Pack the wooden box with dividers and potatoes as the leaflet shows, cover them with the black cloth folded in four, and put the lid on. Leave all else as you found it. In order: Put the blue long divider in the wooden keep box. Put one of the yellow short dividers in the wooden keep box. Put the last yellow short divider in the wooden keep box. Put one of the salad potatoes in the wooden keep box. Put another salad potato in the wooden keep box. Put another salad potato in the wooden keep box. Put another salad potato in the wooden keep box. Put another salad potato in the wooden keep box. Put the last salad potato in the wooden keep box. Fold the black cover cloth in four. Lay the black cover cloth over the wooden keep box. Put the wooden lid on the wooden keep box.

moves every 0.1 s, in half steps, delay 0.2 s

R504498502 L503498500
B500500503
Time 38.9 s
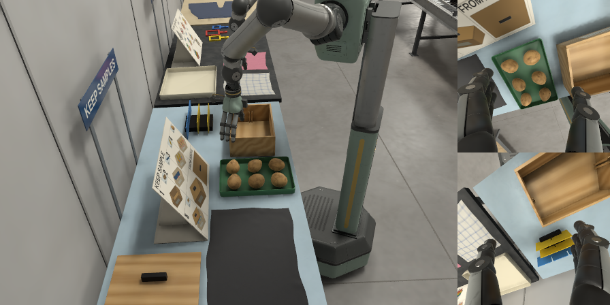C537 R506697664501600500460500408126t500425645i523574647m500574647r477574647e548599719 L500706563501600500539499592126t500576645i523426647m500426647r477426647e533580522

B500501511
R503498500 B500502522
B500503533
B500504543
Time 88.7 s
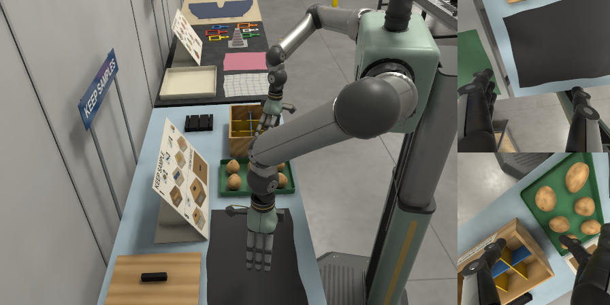C537 R538726582490598485450482415087t500444645i523602629m500549647r477602629e588628647 L518706419501600500522499598126t500576645i523426647m500426647r477426647e558580384

R522504439497526503500t500509500
R513500465498516501500t500499500m500495500
Rt500510500i500496503m500479497r500496503
Rt500499500i500501500m500501500r500501500
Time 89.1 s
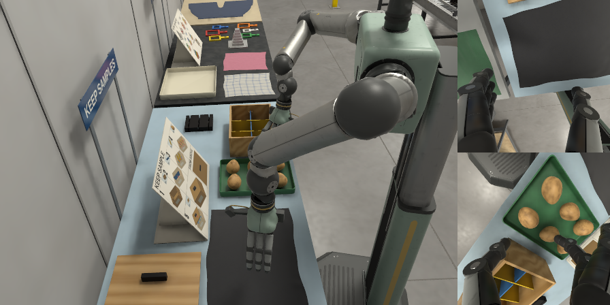C537 R543727565485598485431479431071t500453645i523602629m500541647r477602629e578634641 L518706419501600500522499598126t500576645i523426647m500426647r477426647e558580384

R503500503t500503499m500505500
Rt500502500i500502499m500505501r500502499
Rm500504500
Rt500502500
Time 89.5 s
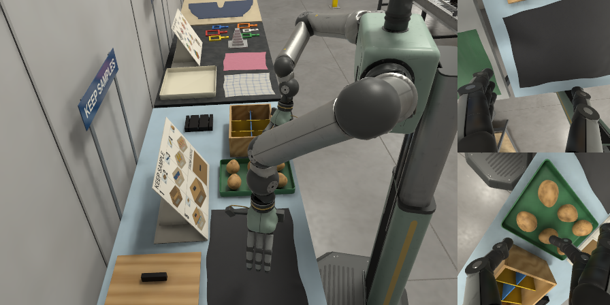C537 R543727564485598486430479432064t500455645i523602629m500537646r477602630e578634641 L518706419501600500522499598126t500576645i523426647m500426647r477426647e558580384

Rm500503500
R501500502500496500500
R501500502500474500500
R501502502503452500500
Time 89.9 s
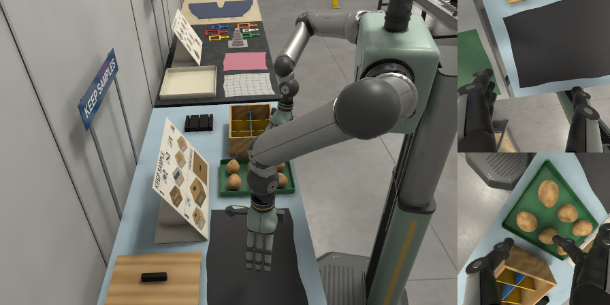C537 R543727564485598486430479432065t500457645i523602630m500540646r477602629e578634641 L518706419501600500522499598126t500576645i523426647m500426647r477426647e558580384

R501504502503442500500e493490498
R502504499502440499500
R502504499500438500500
R500504500501440502500
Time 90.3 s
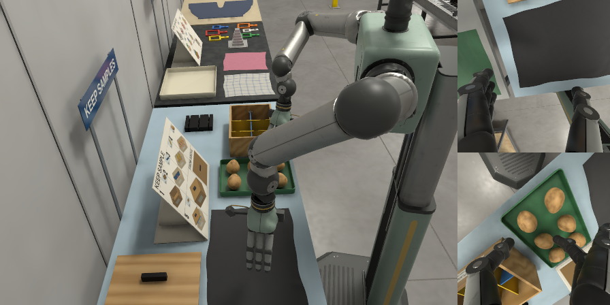C537 R543728564490598483453480414066t500457645i523602630m500540646r477602629e578633641 L518706419501600500522499598126t500576645i523426647m500426647r477426647e558580384

R500502500503440500500
R500502500503440500500e475490487
R502504499502440499500
R502504499502440499500
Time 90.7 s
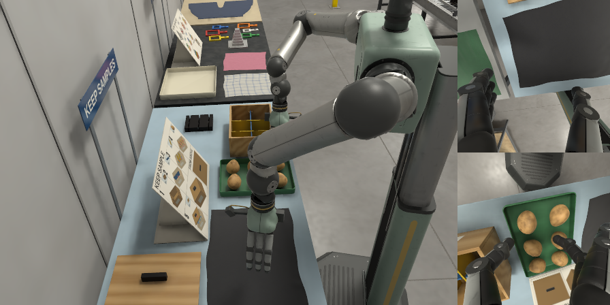C537 R543729564499598481497481402066t500457645i523602630m500541646r477602629e575632640 L518706419501600500522499598126t500576645i523426647m500426647r477426647e558580384

R502504499501440502500
R500504500501440502500e469486479
R501504502503440500500
R502502499503440500500
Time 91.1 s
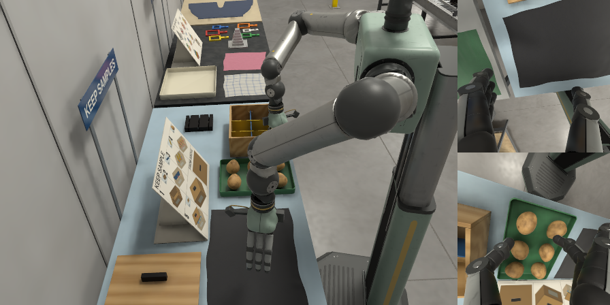C537 R543730564507598483542482411066t500457645i523602630m500541646r477602629e570630636 L518706419501600500522499598126t500576645i523426647m500426647r477426647e558580384

R502504499503440500500
R502504499501440502500
R503504500501440502500
R502504499501440502500
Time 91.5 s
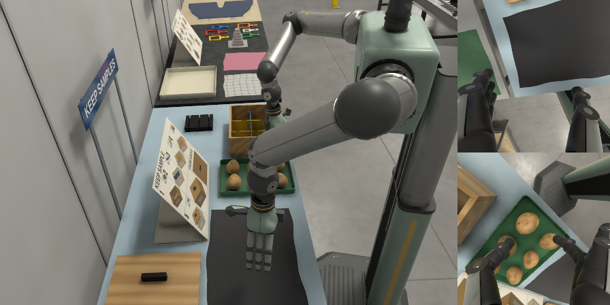C537 R543731564513599489577483438066t500457645i523602630m500541646r477602629e563628631 L518706419501600500522499598126t500576645i523426647m500426647r477426647e558580384

R502504499498440501500
R503504500498440501500e476484476
R503504500501440502500
R502502499501440502500
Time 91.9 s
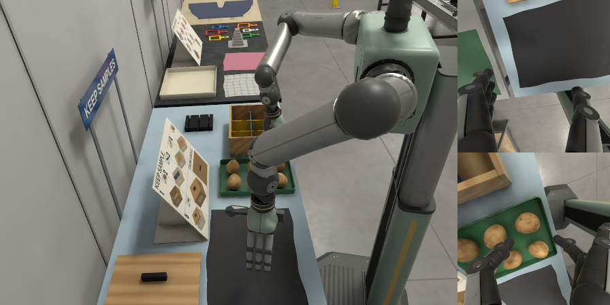C537 R543732563516599496596483479066t500457645i523602630m500541646r477602629e558627626 L518706419501600500522499598126t500576645i523426647m500426647r477426647e558580384

R502504499500440503500
R503504500500440503500
R504504499501440502500
R503504500501440502500
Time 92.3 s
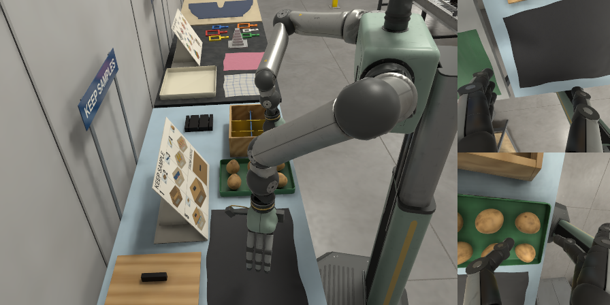C537 R543733563515599503596485525066t500457645i523602630m500541646r477602629e553624620 L518706419501600500522499598126t500576645i523426647m500426647r477426647e558580384

R503504500498442501500
R503506500498442501500
R503506500500442503500
R503510500501446502500
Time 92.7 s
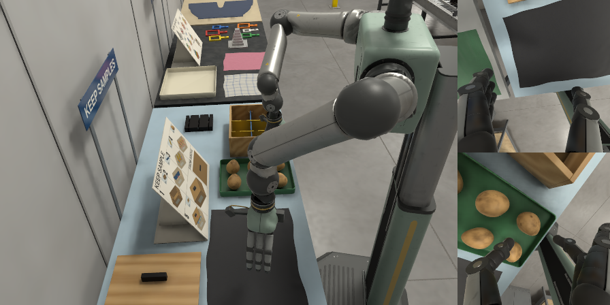C537 R543734563512599509575485565066t500457645i523602630m500541646r477602629e550622616 L518706419501600500522499598126t500576645i523426647m500426647r477426647e558580384

R503526500501468502500
R503542500e493520485
R504550502e495526488
R501550502e498534489
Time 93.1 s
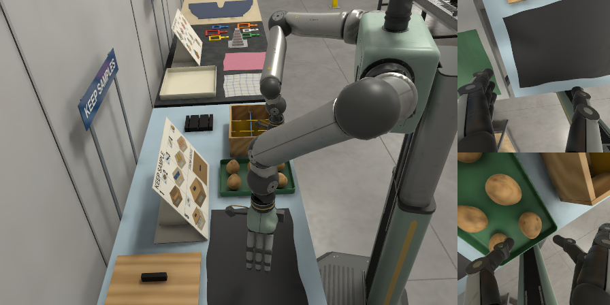C537 R543739563507599513547486587066t500457645i523602630m500541646r477602629e548624612 L518706419501600500522499598126t500576645i523426647m500426647r477426647e558580384

R503550500
R501544502
R503526503
R504508502t500502500m500498500
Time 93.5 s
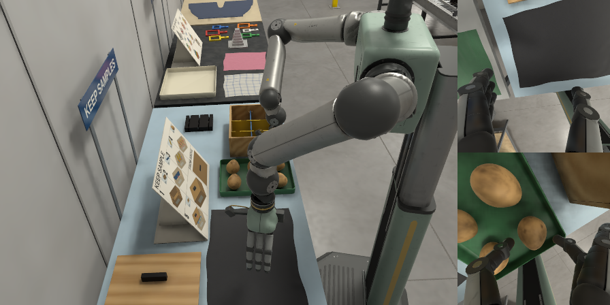C537 R543749563507599513547486587066t500457645i523602630m500541646r477602629e547630610 L518706419501600500522499598126t500576645i523426647m500426647r477426647e558580384

Rt500505500m500495500
Rt500508500m500491500
Rt500511500m500489500
Rt500512500m500490500
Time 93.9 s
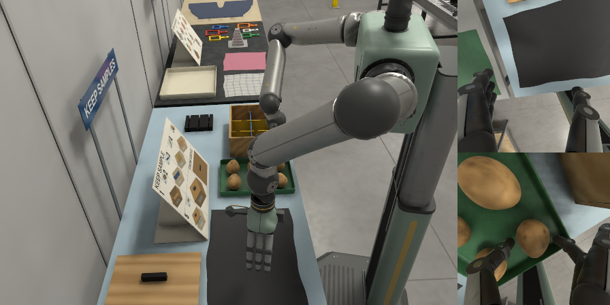C537 R543753563506599513547486587060t500460645i523602630m500538646r477602629e548633609 L518706419501600500522499598126t500576645i523426647m500426647r477426647e558580384

Rt500508498i500499500m500487497r500499501
Rt500519495i500497503m500469490r500497503
Rt500530489i500494505m500454478r500493505
Rt500531489i500494505m500454479r500493506
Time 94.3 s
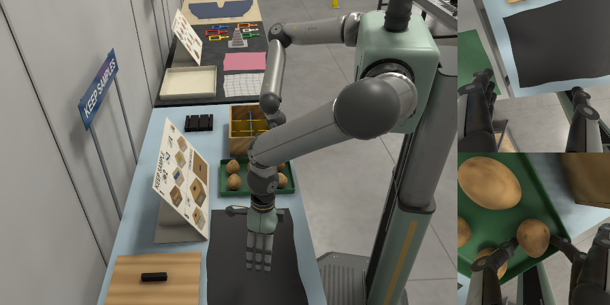C537 R543752563506599513547486587050t500466645i523601630m500533647r477602630e548633610 L518706419501600500522499598126t500576645i523426647m500426647r477426647e558580384

Rt500533488i500493505m500453477r500494505
Ri500494504r500493505
Ri500495503
Ri500494504r500495503
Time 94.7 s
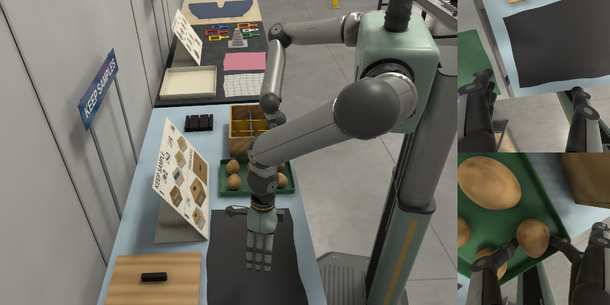C537 R543753563506599513547486587047t500467645i523594636m500531646r477596635e548633610 L518706419501600500522499598126t500576645i523426647m500426647r477426647e558580384

R501494502i500493504r500495503
R501478502r500494504
R501456502
R501430502i500497502
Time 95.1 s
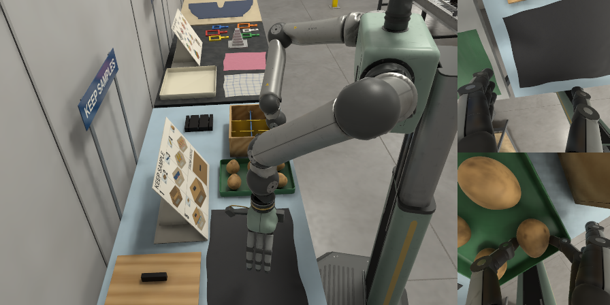C537 R543752563506599513547486587047t500467645i523587641m500531646r477588640e548632610 L518706419501600500522499598126t500576645i523426647m500426647r477426647e558580384

R499414508i500497502r500499500
R484416527500502500500i500497501r500501499
R466426550502508499500i500500499r500501499
R452442567503510500500i500500499r500498501
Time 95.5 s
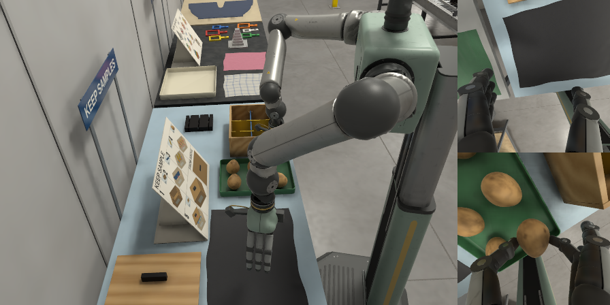C537 R542739563506599512547486587047t500467645i523582644m500531646r477583643e548623613 L518706419501600500522499598126t500576645i523426647m500426647r477426647e558580384

R446456578503510500500i500498501
R444464582503512500500e525466529
R447468582503512500500e520470520
R452476589504512499500
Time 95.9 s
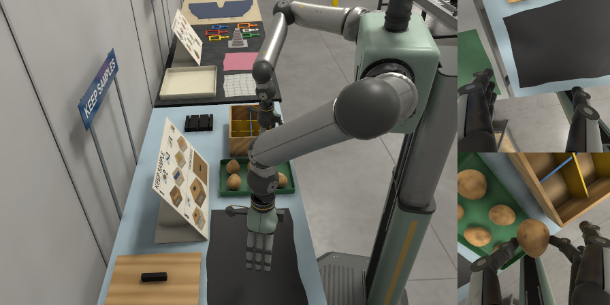C537 R532726577507599513553485584047t500467645i523580644m500531646r477583643e554613622 L518706419501600500522499598126t500576645i523426647m500426647r477426647e558580384

R456484593504512499500
R460494595504510502500
R464500597504510502500
R467502600503512500500
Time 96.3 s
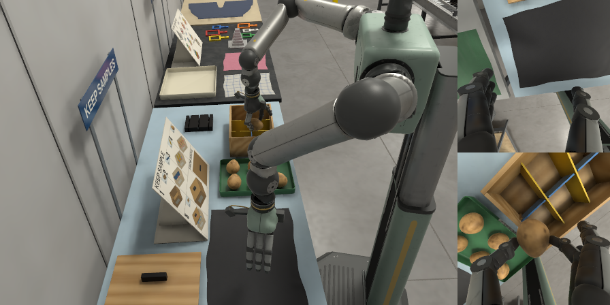C537 R519721598509598515561482577047t500467645i523578645m500531646r477582644e560608628 L518706419501600500522499598126t500576645i523426647m500426647r477426647e558580384

R467502597503512500500
R473502582503510500500
R480502562503506500500
R490500535
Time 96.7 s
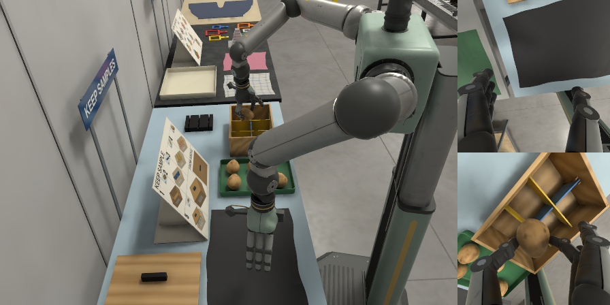C537 R512721617510598516567481572047t500467645i523578645m500531646r477582644e561609630 L518706419501600500522499598126t500576645i523426647m500426647r477426647e558580384

R498498510
R502496499501500502500
hold
hold
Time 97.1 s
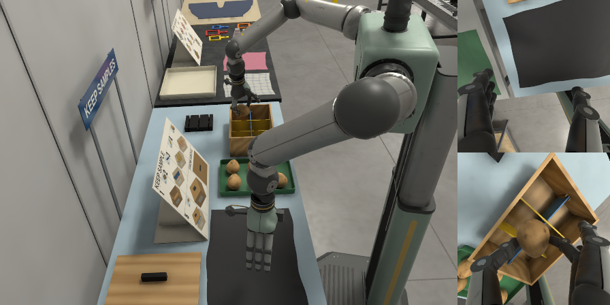C537 R509722626511598517568480570047t500467645i523578645m500531646r477582644e561610630 L518706419501600500522499598126t500576645i523426647m500426647r477426647e558580384

hold
R500520500
R498544501
R500562500
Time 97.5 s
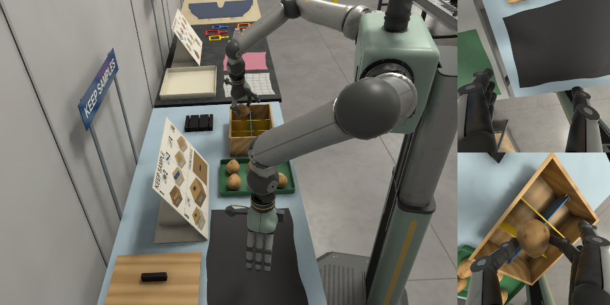C537 R509722626511598517569480570047t500467645i523578645m500531646r477582644e561610630 L518706419501600500522499598126t500576645i523426647m500426647r477426647e558580384

R500564500e490556488
R503558500e490552488
R504548502e491536487
R501538502e490526485
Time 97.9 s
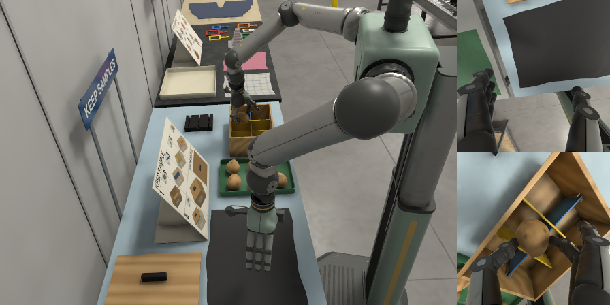C537 R508734625511598517568480570047t500467645i523578645m500531646r477582644e559619627 L518706419501600500522499598126t500576645i523426647m500426647r477426647e558580384

R503532500
R502518499
R503506500t500525493m500463486r500499500
Rt500509498m500486497
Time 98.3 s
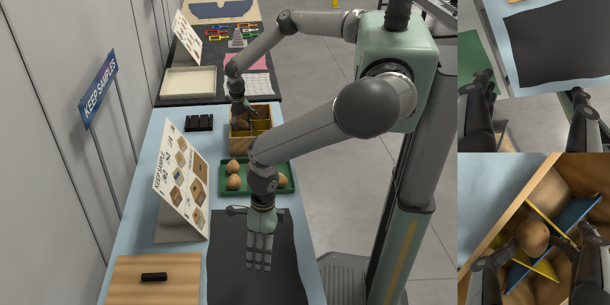C537 R508744626511598517568480570047t500467645i523578645m500531646r477582644e557626625 L518706419501600500522499598126t500576645i523426647m500426647r477426647e558580384

Rt500499500m500500501r500501500
Rm500501500r500501500
Rt500499500
Rt500498500i500504498m500502499r500503498
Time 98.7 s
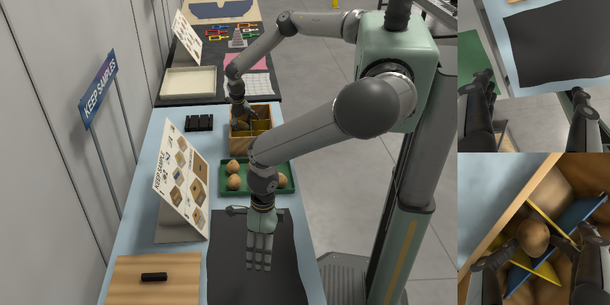C537 R508745626511598517568480570050t500466645i523578645m500533647r477581644e557626624 L518706419501600500522499598126t500576645i523426647m500426647r477426647e558580384

R503498500i500514492m500502500r500510493
Ri500515491r500515490
Ri500515491r500513491
Ri500512492r500510493
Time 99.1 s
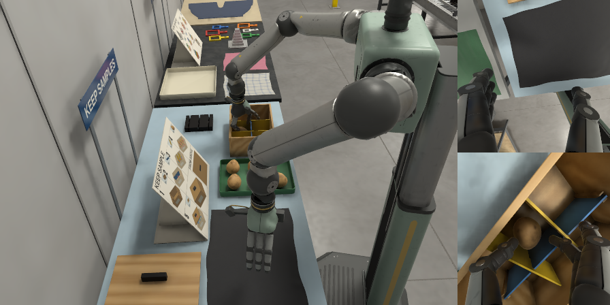C537 R508745626511598517569480570052t500464645i523586641m500534646r477587640e557626624 L518706419501600500522499598126t500576645i523426647m500426647r477426647e558580384

Ri500508493r500507495
Ri500505496
Ri500504496r500502498
Ri500503497r500502498
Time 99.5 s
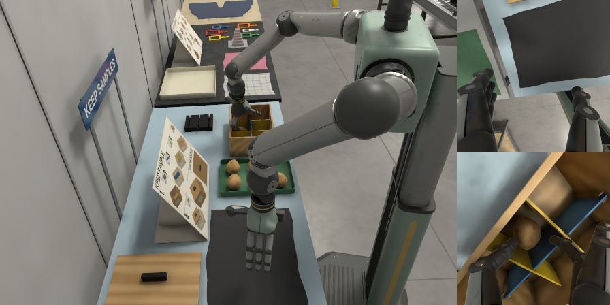C537 R508745626511598517569480570053t500464645i523599633m500535647r477601631e557626624 L518706419501600500522499598126t500576645i523426647m500426647r477426647e558580384

Ri500504496r500503497
R503494500
R503476500i500504496
R503454500t500499500m500501500
R503436500
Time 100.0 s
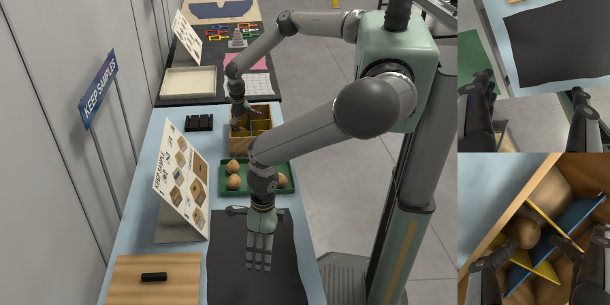C537 R508744626511598517568480570053t500464645i523599632m500535647r477600631e557626625 L518706419501600500522499598126t500576645i523426647m500426647r477426647e558580384

R503424500500502500500t500498500m500502500
R504430489500508500500t500497500m500503500
R506444474497516500500t500498500i500504496m500502500
R511468454497532500500t500497500m500502500
